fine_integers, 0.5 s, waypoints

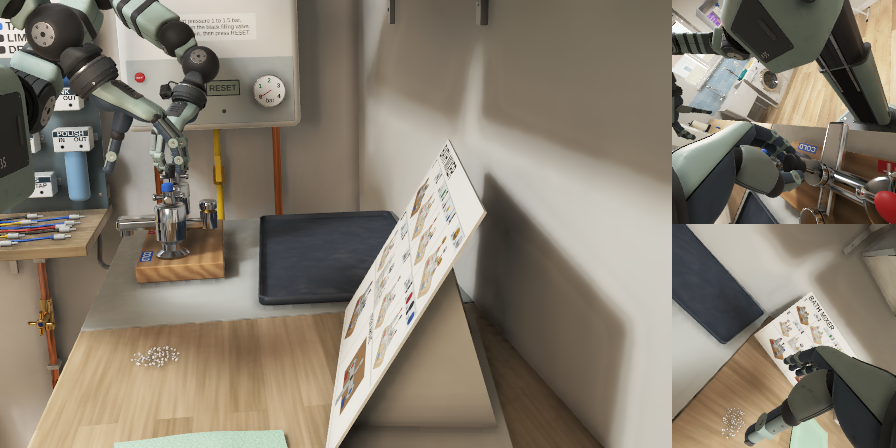R 402 -210 248, 0 0 -100, 100 0 0, 81, tips 13 -10 103, 18 89 104, 3 90 105, -11 90 102. L 347 172 178, -2 1 -100, 41 91 0, 19, tips 12 -23 104, 20 -54 105, 5 -55 105, -8 -36 47. Base. Camera 663 -1212 433, -1 97 -26, 100 0 -2
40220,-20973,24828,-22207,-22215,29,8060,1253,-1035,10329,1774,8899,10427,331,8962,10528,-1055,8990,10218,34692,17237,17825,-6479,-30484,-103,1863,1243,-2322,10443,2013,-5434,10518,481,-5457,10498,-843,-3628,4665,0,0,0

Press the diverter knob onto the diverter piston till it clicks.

40226,-20973,24831,-22212,-22219,28,8060,1251,-1032,10330,1776,8897,10428,329,8961,10529,-1056,8988,10219,34604,17289,17089,-6476,-30487,-106,228,1646,-5541,8907,1727,-3612,9809,458,-3952,9800,-839,-3564,4708,-9,13,0
